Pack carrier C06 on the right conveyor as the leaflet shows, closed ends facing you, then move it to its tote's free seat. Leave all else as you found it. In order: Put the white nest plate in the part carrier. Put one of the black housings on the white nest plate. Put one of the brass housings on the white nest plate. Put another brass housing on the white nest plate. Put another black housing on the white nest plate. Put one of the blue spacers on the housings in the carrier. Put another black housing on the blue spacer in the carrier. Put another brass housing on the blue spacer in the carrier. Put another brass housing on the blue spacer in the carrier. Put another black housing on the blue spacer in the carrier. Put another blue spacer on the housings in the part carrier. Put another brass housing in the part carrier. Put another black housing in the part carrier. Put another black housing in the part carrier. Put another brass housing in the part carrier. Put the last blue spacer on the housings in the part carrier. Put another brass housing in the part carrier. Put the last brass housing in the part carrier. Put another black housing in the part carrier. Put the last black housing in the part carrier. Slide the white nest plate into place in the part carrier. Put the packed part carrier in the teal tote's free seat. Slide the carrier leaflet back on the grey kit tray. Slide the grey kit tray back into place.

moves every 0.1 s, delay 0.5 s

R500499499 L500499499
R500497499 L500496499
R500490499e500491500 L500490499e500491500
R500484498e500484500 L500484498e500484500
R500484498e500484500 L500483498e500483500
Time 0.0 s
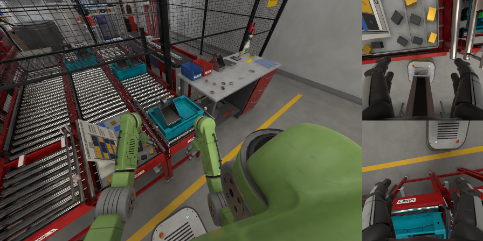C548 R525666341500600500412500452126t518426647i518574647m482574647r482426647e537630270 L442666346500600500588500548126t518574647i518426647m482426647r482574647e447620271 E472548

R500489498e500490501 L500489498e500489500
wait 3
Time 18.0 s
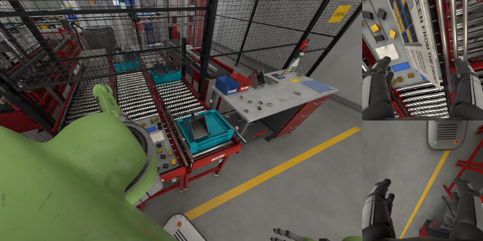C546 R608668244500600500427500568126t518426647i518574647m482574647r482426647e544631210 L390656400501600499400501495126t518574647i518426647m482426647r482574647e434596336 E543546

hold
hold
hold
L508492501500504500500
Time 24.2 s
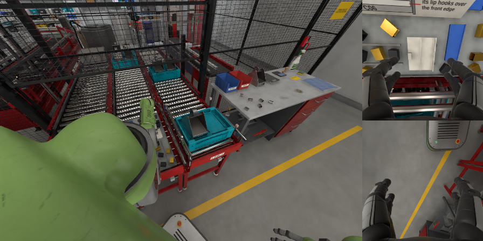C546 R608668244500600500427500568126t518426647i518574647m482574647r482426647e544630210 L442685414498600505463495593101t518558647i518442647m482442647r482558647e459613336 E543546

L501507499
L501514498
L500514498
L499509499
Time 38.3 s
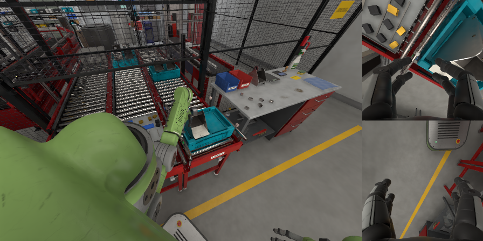C545 R608668244500600500427500568126t518426647i518574647m482574647r482426647e544631211 L502649385504600503558495581047t518532646i518470647m482470646r482530646e481607312 E543546

L470523492500517501500
L472524489500517501500
L475526486500518501500
L477527483500518501500
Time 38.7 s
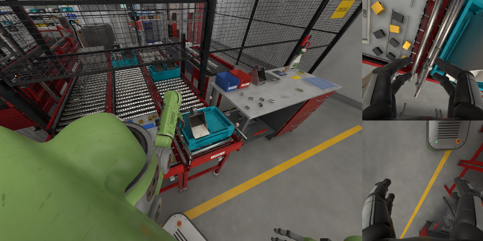C546 R608667244500600500427500568126t518426647i518574647m482574647r482426647e544631211 L491654385503600501575497566047t518532646i518469646m482469646r482531646e477610310 E543546

L479528479500517501500
L481530476501516501500
L482531475501516501500
L483529475500516501500
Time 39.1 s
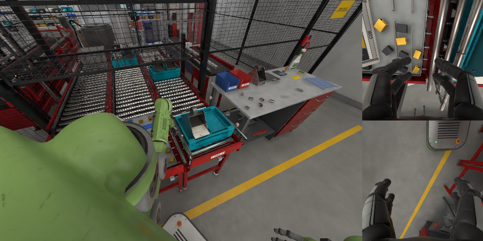C546 R608667244500600500427500568126t518426647i518574647m482574647r482426647e544631211 L476666381503600500592498540047t518532646i518469646m482469646r482531646e473614305 E543546

L485524478500514501500
L489519483501511501500
L493515489500507501500
L497511494
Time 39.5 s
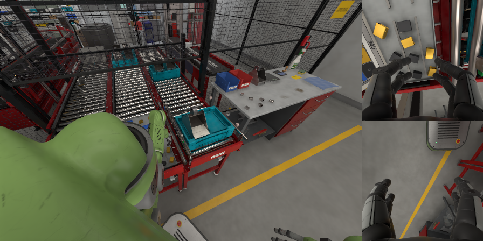C546 R608667245500600500427500568126t518426647i518574647m482574647r482426647e544631211 L467679372502600500599498515047t518532646i518469646m482469646r482531646e471619296 E543546

L499505498
L499501499500500500500
hold
L500500499
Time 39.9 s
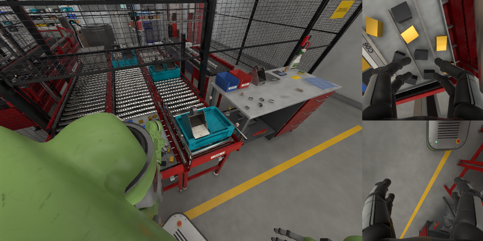C545 R608667245500600500427500568126t518426647i518574647m482574647r482426647e544631211 L462689365501600500600499496047t518532646i518469646m482469646r482531646e470622288 E543546

hold
hold
L499507500500501500500
L498515500
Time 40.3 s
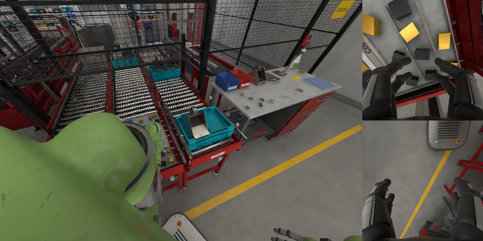C545 R608667245500600500427500568126t518426647i518574647m482574647r482426647e544631211 L461692363500600500600500494047t518532646i518469646m482469646r482531646e470623287 E543546

L498518500
L499519500501500500500
L500515499
L500509499t500498500i500503500m500502500r500498500
Lt500492500i500508500m500508500r500492500
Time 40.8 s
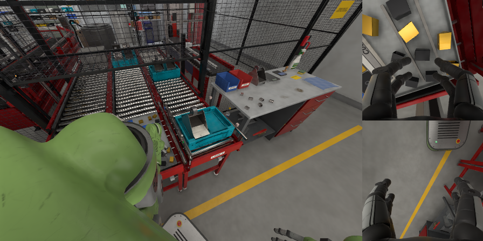C545 R608667245500600500427500568126t518426647i518574647m482574647r482426647e544631211 L461694363500600500600500493047t518532646i518469646m482469646r482531646e470624287 E543546

Lt500499500i500502500m500502500r500498500
Lt500495499i500507499m500507499r500493499
Lt500501500i500500501m500503500r500498500
Li500500501m500504500r500496500
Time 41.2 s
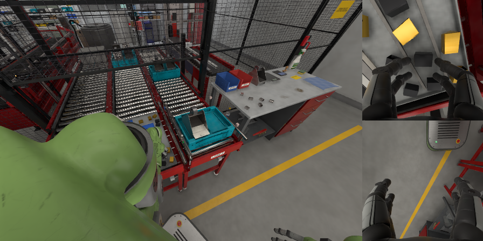C546 R608667245500600500427500568126t518426647i518574647m482574647r482426647e544631211 L460702363500600500600500493047t518532646i518469646m482469646r482531646e470626288 E543546

Li500499500m500504501r500497501
Lt500497499i500506498m500503499r500497499
L500498499t500494499i500509498m500505499r500495499
L500490499m500505498r500495498
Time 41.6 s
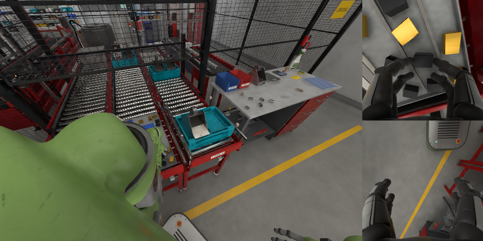C545 R608667245500600500427500568126t518426647i518574647m482574647r482426647e544631211 L460702363500600500600500493038t518528646i518473646m482474646r482526646e470627288 E543546

L500481500m500503499
L503476505500496500500
L507473510500492499500r500499500
L513466520500485498500
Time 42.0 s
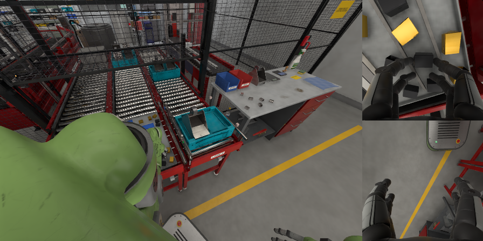C545 R608667245500600500427500568126t518426647i518574647m482574647r482426647e544631211 L460702363500600500600500493038t518528646i518474646m482479646r482522646e470627288 E543546

L519461528500479498500
L526459529500477498500
L532458526500476498500
L537459522500476498500
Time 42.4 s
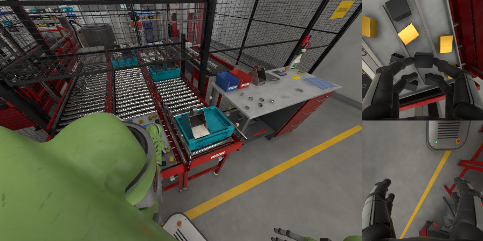C545 R608667245500600500427500568126t518426647i518574647m482574647r482426647e544631211 L461695364500600501600500495036t518527646i518475647m482482645r482518645e470625288 E543546

L542461518501476498500
L545463515501477498500
L547465513501477498500
L548467512501475498500
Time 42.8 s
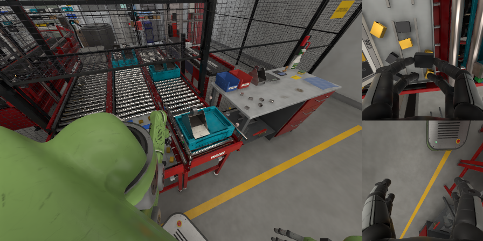C546 R608667245500600500427500568126t518426647i518574647m482574647r482426647e544631211 L471677376502600502596497528036t518527646i518475647m482482645r482518645e471620297 E543546

L548470511501473498500
L545475509501471498500
L541480508502469498500
L534487507502469499500
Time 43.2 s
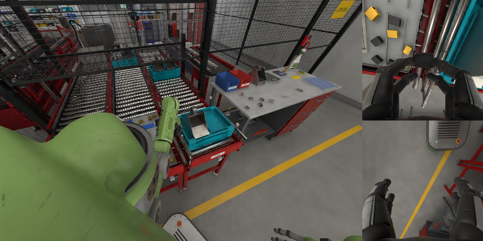C546 R608667245500600500427500568126t518426647i518574647m482574647r482426647e544631211 L488662384504600503582495557036t518527646i518475647m482482645r482518645e475615307 E543546

L528493506502468499500
L522500505502468499500
L518506504503468499500
L514514506502470500500
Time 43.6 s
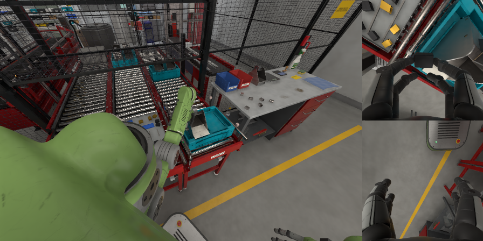C546 R608667244500600500427500568126t518426647i518574647m482574647r482426647e544631210 L511648390503600507547492588036t518527646i518475647m482482645r482518645e484610315 E543546

L511521508502474500500e509508506
L507526509502482500500
L502527508501489499500
L499521506501494499500
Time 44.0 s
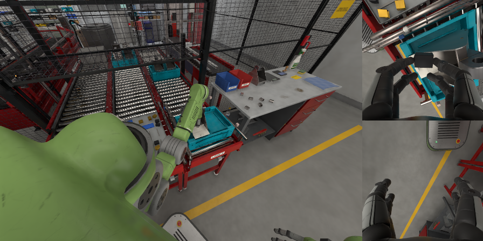C546 R608667244500600500427500568126t518426647i518574647m482574647r482426647e544631210 L522646393500600510505490599036t518527646i518475647m482482645r482518645e491610321 E543546

L498514503
L498507500
L499502499
hold
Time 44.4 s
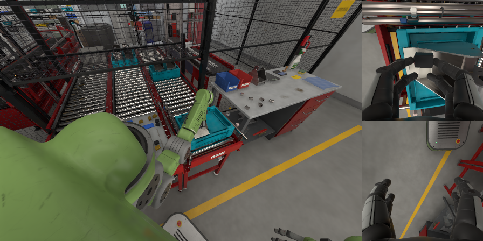C546 R607667244500600500427500568126t518426647i518574647m482574647r482426647e544631210 L527657397495599511466488593036t518527646i518475647m482482645r482518645e495614323 E543546

hold
hold
L499500502500501501500
L498500504499501502500
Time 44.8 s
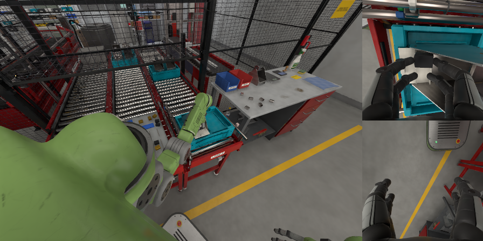C546 R607666244500600500427500568126t518426647i518574647m482574647r482426647e544631210 L527662398495599512463487592036t518527646i518475647m482482645r482518645e495617324 E543546

L498503503
L499507500
L500509499
L500510498
L499509498
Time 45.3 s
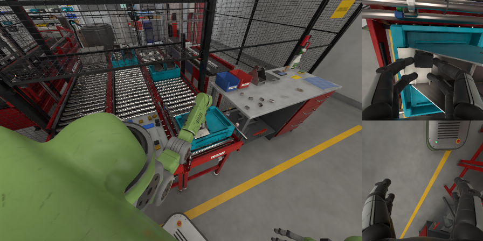C546 R608666244500600500427500568126t518426647i518574647m482574647r482426647e544631210 L527663399495599512463487592036t518527646i518475647m482482645r482518645e495617324 E543546

L498508498
L497505498
L496502498
hold
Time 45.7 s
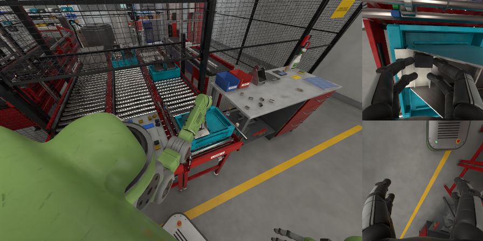C546 R607666244500600500427500568126t518426647i518574647m482574647r482426647e544631210 L526666400494599511464487592036t518527646i518475647m482482645r482518645e496618325 E543546

Lt500497499i500505499
Lt500501500i500500499
Lt500502500i500498500m500499500r500501500
Lt500503500i500497500m500498500r500502500
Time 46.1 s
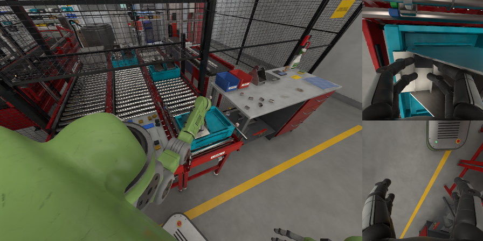C546 R607666244500600500427500568126t518426647i518574647m482574647r482426647e544631210 L526669399494599511464487592036t518527646i518475647m482482645r482518645e495619325 E543546

Lt500503500i500496500m500497500r500503500
Lt500503500i500496500m500497500r500503500
Lt500504500i500496500m500496500r500504500
Lt500502500m500492501r500508501
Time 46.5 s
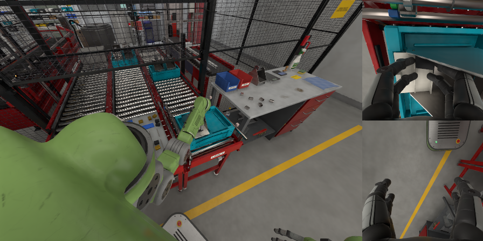C546 R607666244500600500427500568126t518426647i518574647m482574647r482426647e544631210 L525670399494599511464487592034t518526646i518476646m482482645r482518645e495620324 E543546

Lt500500501m500492501r500508501
Lt500499500
Lt500499500m500496501r500504501
hold
